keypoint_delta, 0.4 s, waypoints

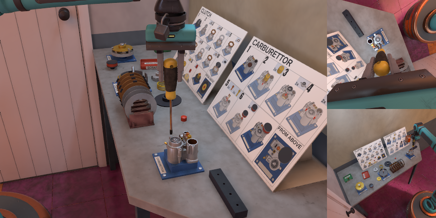R 16 316 707, 0 100 0, -100 0 1, 33. Camera 581, 0 50 87, 100 0 0

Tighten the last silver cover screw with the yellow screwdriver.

R499502498480500530522500470
